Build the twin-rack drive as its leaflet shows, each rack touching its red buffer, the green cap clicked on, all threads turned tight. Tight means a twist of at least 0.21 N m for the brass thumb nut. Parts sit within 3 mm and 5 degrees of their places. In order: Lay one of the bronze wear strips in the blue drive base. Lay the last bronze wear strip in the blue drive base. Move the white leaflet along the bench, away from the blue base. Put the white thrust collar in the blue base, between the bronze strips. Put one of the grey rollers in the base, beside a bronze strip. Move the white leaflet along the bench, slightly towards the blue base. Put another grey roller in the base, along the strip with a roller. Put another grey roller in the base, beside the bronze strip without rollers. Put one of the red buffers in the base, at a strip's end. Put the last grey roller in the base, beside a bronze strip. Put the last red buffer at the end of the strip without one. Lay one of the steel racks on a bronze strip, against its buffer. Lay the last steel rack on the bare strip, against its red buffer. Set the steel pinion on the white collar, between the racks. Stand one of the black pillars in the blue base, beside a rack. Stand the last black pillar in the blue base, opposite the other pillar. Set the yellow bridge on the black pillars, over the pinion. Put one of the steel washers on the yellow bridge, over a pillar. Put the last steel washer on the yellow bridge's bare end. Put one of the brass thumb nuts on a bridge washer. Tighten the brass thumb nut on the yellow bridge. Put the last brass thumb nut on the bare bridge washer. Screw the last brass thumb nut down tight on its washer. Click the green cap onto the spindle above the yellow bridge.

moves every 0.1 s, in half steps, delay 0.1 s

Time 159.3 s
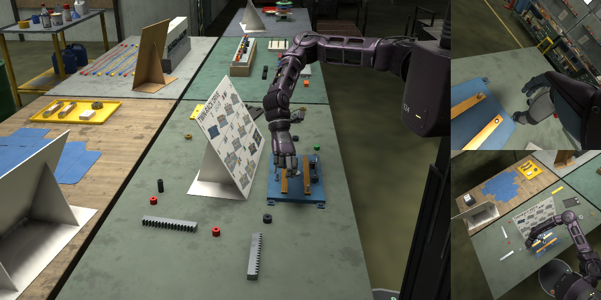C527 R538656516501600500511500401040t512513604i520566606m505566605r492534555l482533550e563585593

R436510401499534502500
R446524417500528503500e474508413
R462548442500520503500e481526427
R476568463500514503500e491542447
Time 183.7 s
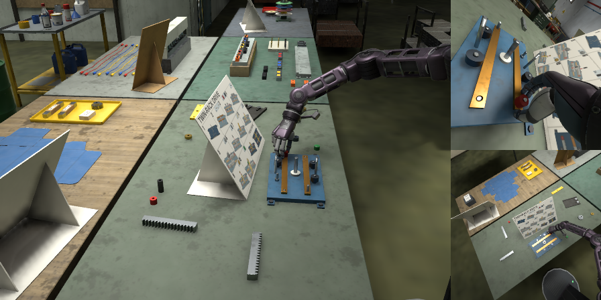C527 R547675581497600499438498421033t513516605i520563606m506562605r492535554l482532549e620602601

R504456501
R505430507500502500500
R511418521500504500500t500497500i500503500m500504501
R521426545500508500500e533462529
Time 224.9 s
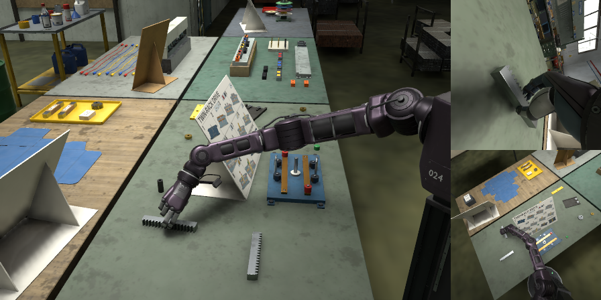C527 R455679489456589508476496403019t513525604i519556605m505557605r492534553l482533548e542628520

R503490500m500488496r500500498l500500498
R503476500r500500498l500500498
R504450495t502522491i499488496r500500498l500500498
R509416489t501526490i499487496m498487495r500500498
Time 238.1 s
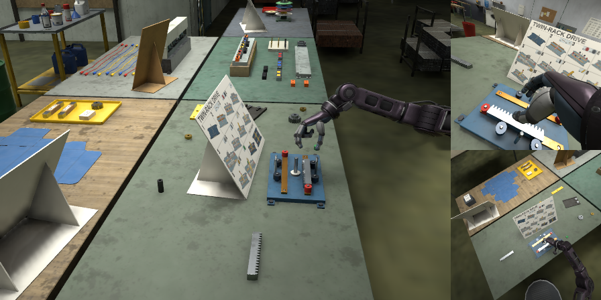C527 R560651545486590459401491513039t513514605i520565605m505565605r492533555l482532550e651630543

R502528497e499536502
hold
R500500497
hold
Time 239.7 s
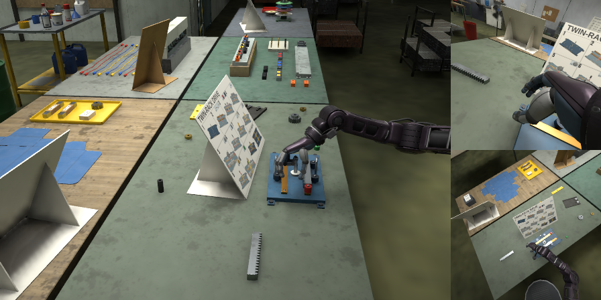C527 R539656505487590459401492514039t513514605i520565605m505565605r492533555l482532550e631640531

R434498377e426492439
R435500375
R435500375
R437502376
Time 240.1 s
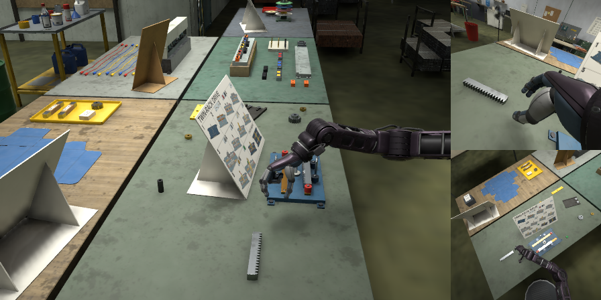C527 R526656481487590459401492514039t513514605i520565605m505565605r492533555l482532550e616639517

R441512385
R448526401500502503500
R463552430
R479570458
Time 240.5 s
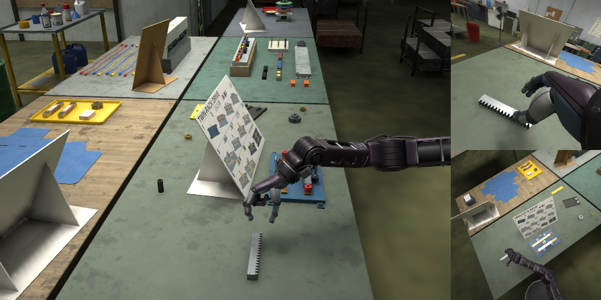C527 R515661461486590459401491514039t513514605i520565605m505565605r492533555l482532550e606638500

R492568481
R499548494
R500524500
R502510501
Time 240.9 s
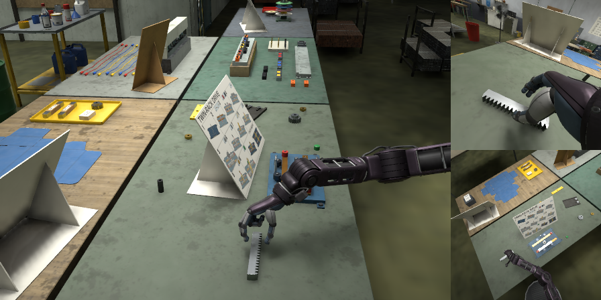C527 R514672459486590459401491514039t513514605i520565605m505565605r492533555l482532550e607643496

hold
hold
R501498498
R501502496
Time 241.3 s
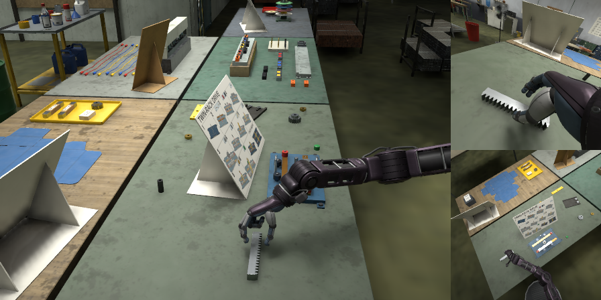C527 R514672459486590459401491514039t513514605i520565605m505565605r492533555l482532550e607643496

R501510493501500498500
R500522487
R500530484501502498500
R498532483t500505500i500495500m500495500e498504486
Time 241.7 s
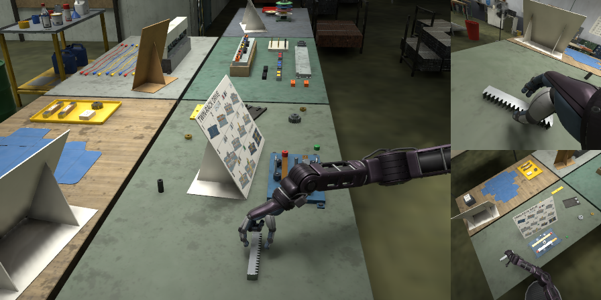C527 R514676458486590460401492515039t513514605i520565605m505565605r492533555l482532550e606644494

R497526488e497498490
R497516490t500505500i500495500m500494500e498496493
Rt500505500i500495500m500494500
Rt500505500i500495500m500494500
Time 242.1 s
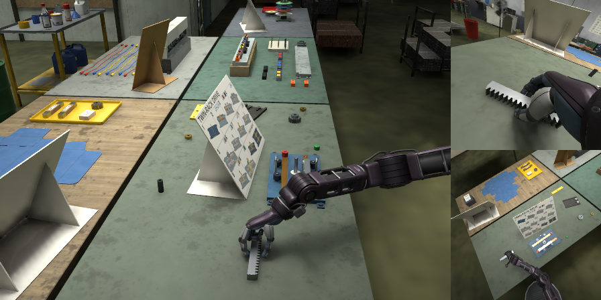C527 R513680456486591460402492515027t513519605i520559605m505558606r492533555l482532550e606644492

Rt500505500i500495500m500499500
Rt500505500i500501500
Rt500506498i500497499m500495498
Rt501516494i499490497m499489496r500501498l500501499
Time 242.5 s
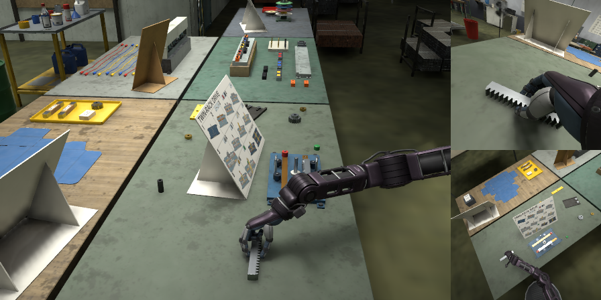C527 R513680456486591460402492515022t513523605i520558606m506558606r492533555l482532550e606644492

R501500498t502526489i498484495m499484493r500500497l501500498
Rt503528488i498484495m499483493l501500498
Rr500500498l501500498
Ri498485495r500500498l500500498
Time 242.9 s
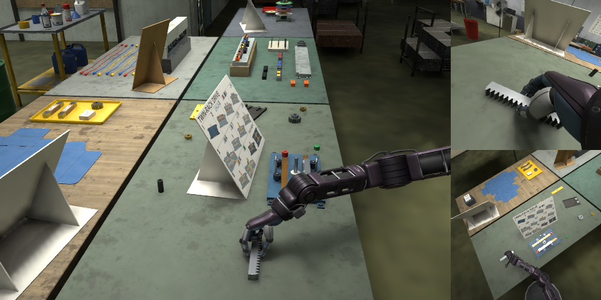C527 R513680456486591460402492515017t514525604i520555605m505555605r492533553l483533547e606644492

R503498500r500500498l500500498
R504498501t502527488r500500498l500500498
hold
Rr500500498l500501498
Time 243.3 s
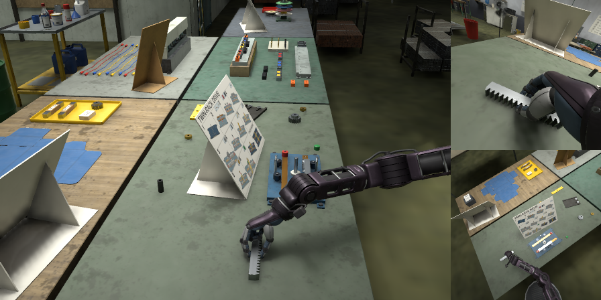C527 R513680456486591460402492515017t513525604i520555605m505555605r492533550l482533545e606644493

hold
hold
R501486498r500501499l500501499
R503470500
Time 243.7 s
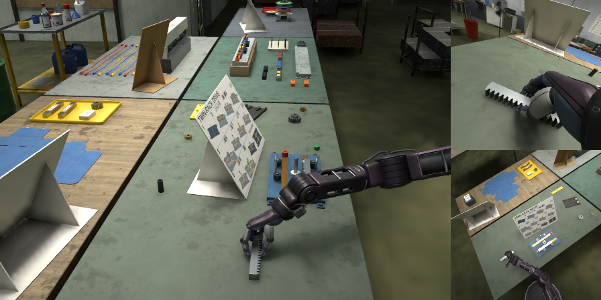C527 R513680456487591460401492515017t513525604i520555605m505555605r492533548l482534544e606644493

R506438502
R512410507
R531394522t504527488r499501499
R553400536
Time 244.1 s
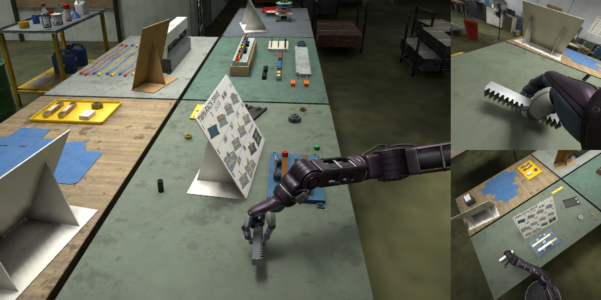C527 R516665458486591460402492515015t512526604i520554605m505554606r492534548l482535543e606639499

R576426555e542492592
R594452569e560504601
R606476576e576512603
R609488578e587516597
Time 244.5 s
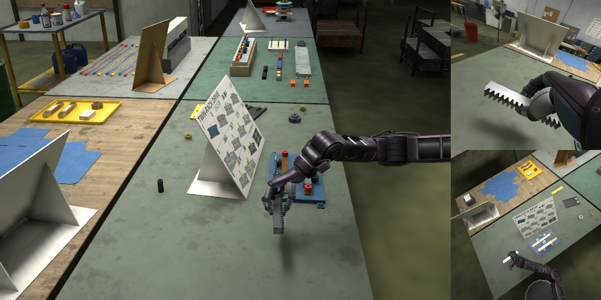C527 R532655471485591460402491516016t512526604i520554605m505554606r491535547l482535543e617640518

R607496577498498499500e593512589
R606496576r500501500
R607496577
R607496574500498500500
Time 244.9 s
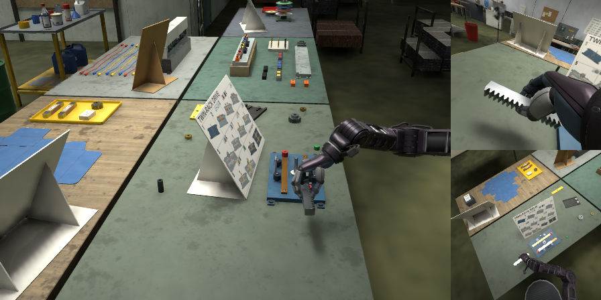C527 R553655486486590460402491515016t512526604i520554605m505554606r491535547l482535543e637642534

R598496570
R584496558
R562498541
R540498527
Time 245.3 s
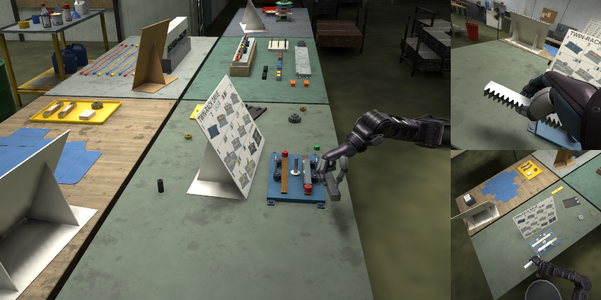C527 R570655499485590459402491515015t512526604i520554605m505554606r491536547l482535543e656640543

R519498512
hold
R502496497
hold
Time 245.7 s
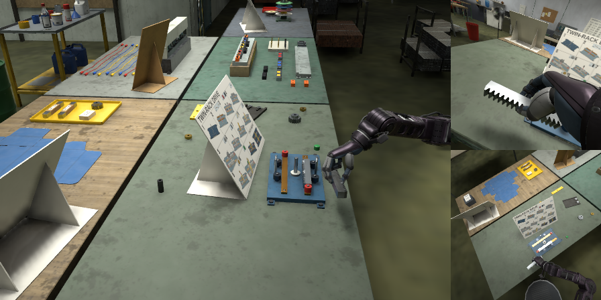C527 R572655501486590459401491515015t512526604i520554605m505554606r491536547l482535543e659639544

hold
hold
hold
R500496497
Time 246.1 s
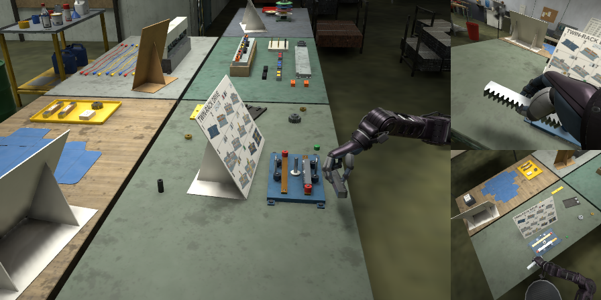C527 R572655500486590459401491515015t512526604i520554605m505554606r491536547l482535543e659639544

hold
R501496496
hold
hold
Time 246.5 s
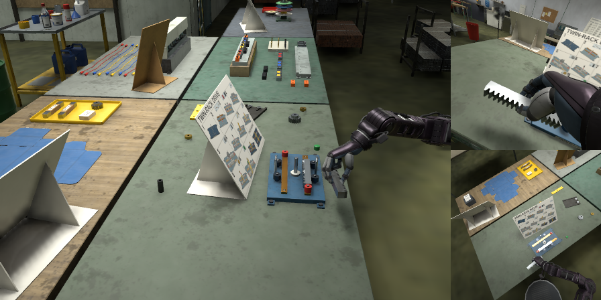C527 R572655500486590459401491515015t512526604i519554605m505554606r491536547l482535543e659639544

hold
B502498500
B509492500
B518483500
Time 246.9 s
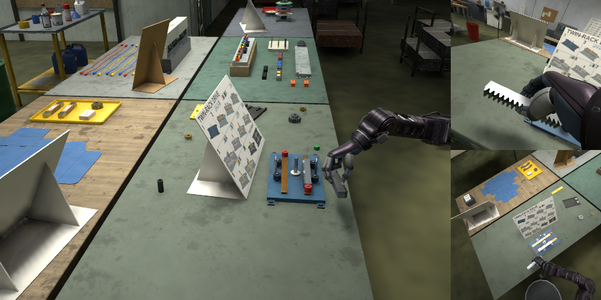C527 R572655501486590460401491515015t512526604i520554605m505554606r491536547l482535543e658639546

B527475500
B535467501
B541462501
B545458501
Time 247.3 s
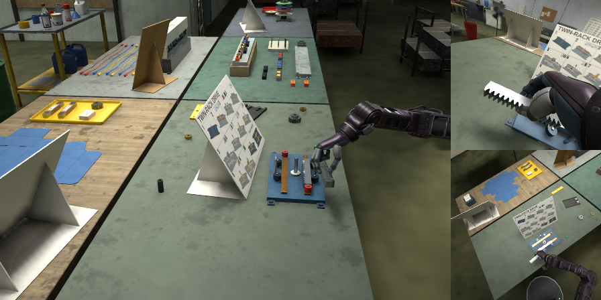C527 R564655519486590459401491515015t512526604i519553605m505554606r491536547l482535543e650639563

B548455500
B548455501
B545458501
B542462501
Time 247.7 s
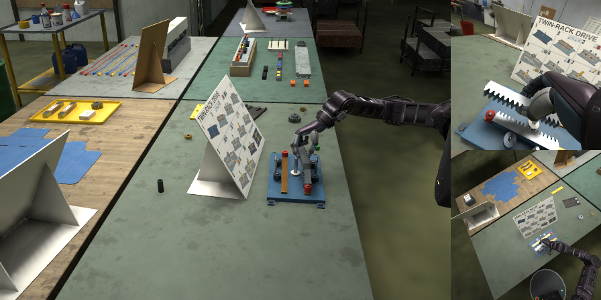C527 R554655541486590459401491514015t511526604i519553605m505554606r491536547l482535543e642639582

B536467500
B528474500
B519482500
B510491500
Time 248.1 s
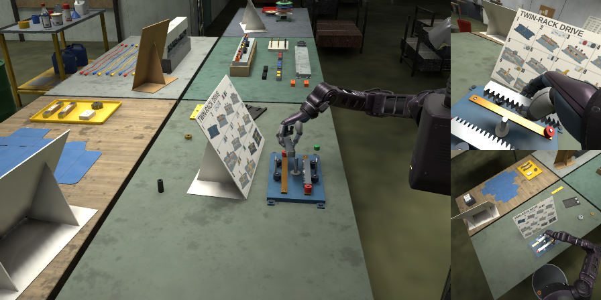C527 R545655560486590459401491514015t511526604i519553605m505554606r491536547l482535543e632639603

hold
hold
hold
hold
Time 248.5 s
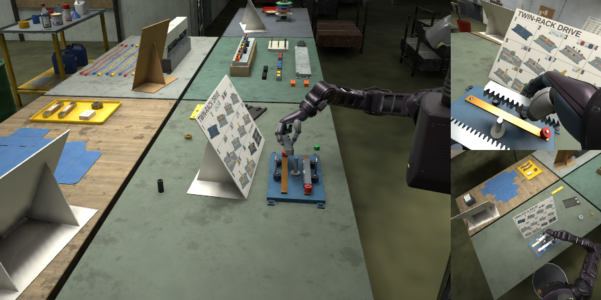C527 R545655559486590459401491514015t511526604i519553605m505554606r491536547l482535543e631639604

R500508500
R501518496
R501534493
R501546496
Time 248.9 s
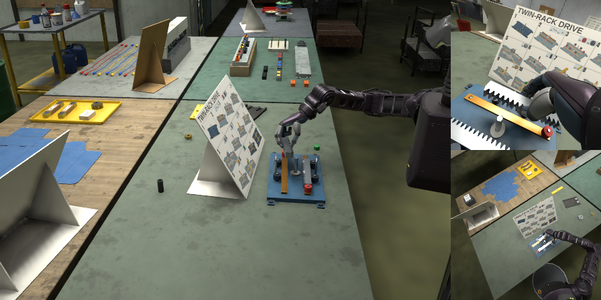C527 R545659560486590459401491514015t511526604i519553605m505554606r491536547l482535543e632641604

R501544496
R502530497
R501512496
hold
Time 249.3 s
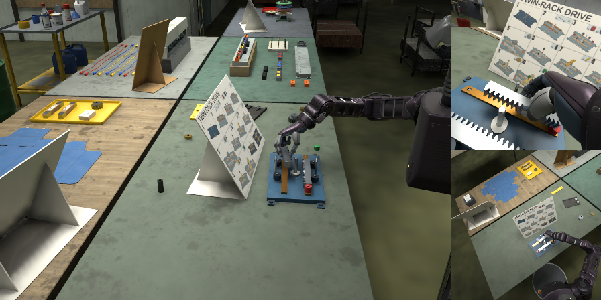C527 R545666559486590459401491514015t511526604i519553605m505554606r491536547l482535543e634644603

R501496498
hold
hold
R502498494506502499500
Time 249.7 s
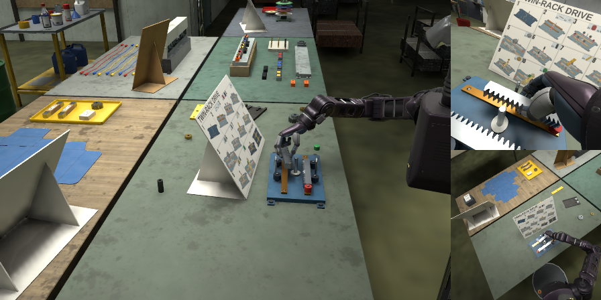C527 R545666559486590459401491514015t511526604i520553605m505554606r491536547l482535543e634644603

R500502490511506499500
R500504484514510498500
R501504483516510500500
R501506483516510500500
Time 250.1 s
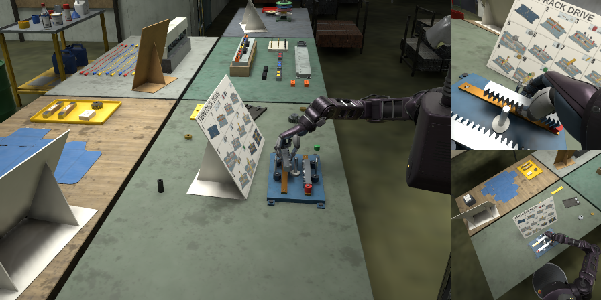C527 R545668557485593468402491519015t511526604i520553605m505554606r491536547l482535543e631646602

R501510486514508498500
R502514491508506499500
R501516496
R501516498
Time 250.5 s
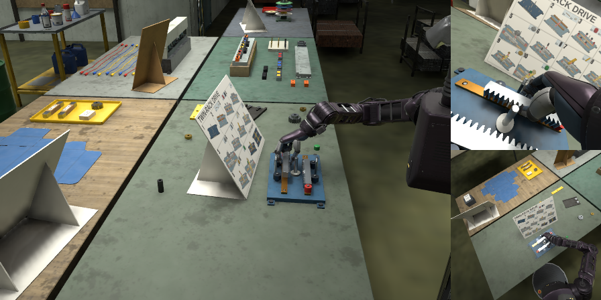C527 R545671556484595474403490522015t511526604i520553605m505554606r491536547l482535543e629648600

R501514498
R501508498
R500500500
R499496502
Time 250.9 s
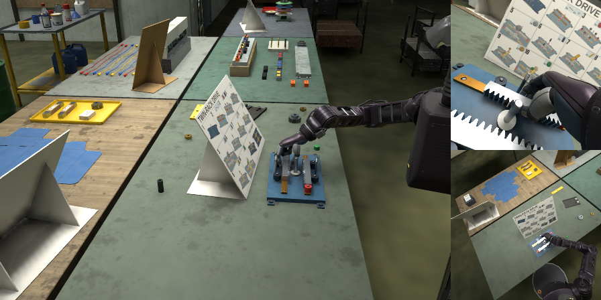C527 R545674556484595474403490522015t512526604i520553605m505554606r491536547l482535543e630649600

R498496503
hold
hold
hold
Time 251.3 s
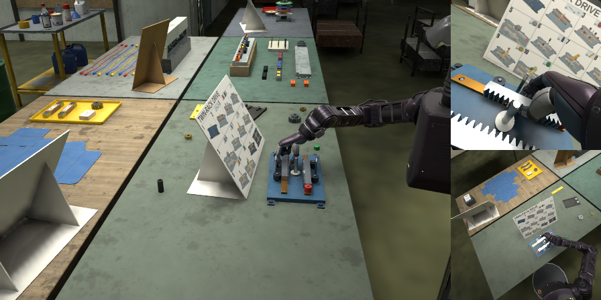C527 R544674557484595474403490522015t512526604i520553605m505554606r491536547l482535543e630649600

R501500498t504526489m499486493
Rt503519493i499492497m500490495r500500501l500500501
Rt502504499i500501500m500500498r500499505l500499503
Rt501493500i500507500m500506499r500499504l500499504
